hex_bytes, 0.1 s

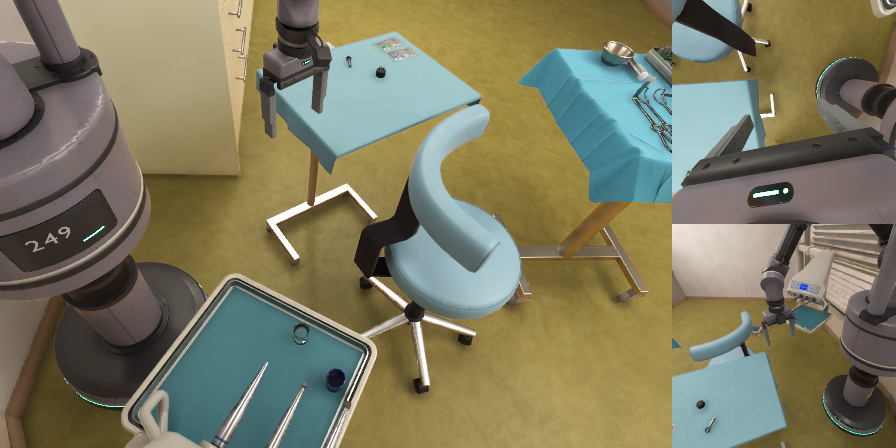R -28 503 633, 0 100 0, -71 0 -71, 110. Camera 665, 8 80 60, 99 -11 0

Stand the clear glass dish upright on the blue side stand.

7FF802872800800800000
